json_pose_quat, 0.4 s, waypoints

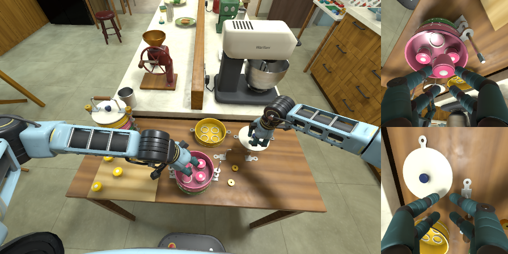R 527 -245 99, 17 0 -99, -99 0 -17, 15, tips 19 -16 131, 19 16 131, -19 16 131, -19 -16 131. L 379 31 162, 31 -31 -90, 71 70 0, 32, tips 19 23 131, 19 -26 131, -19 -14 129, -19 16 129. Base. Head 4 53. Camera 128 4 683, 60 4 -80, 6 -100 0
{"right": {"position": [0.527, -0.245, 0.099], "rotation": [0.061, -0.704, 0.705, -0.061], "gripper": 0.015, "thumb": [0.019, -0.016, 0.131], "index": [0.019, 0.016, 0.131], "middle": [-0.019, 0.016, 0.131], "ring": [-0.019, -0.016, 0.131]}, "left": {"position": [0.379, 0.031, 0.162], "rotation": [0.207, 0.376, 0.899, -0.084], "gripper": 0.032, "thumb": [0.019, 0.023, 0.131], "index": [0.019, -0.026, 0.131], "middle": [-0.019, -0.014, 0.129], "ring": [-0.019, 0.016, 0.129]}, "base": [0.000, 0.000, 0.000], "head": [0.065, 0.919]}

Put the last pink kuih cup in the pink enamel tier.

{"right": {"index": [0.019, 0.017, 0.131]}, "left": {"position": [0.361, 0.021, 0.147], "rotation": [0.208, 0.371, 0.901, -0.085], "gripper": 0.018, "thumb": [0.019, 0.016, 0.130], "index": [0.019, -0.016, 0.129]}, "head": [0.064, 0.918]}
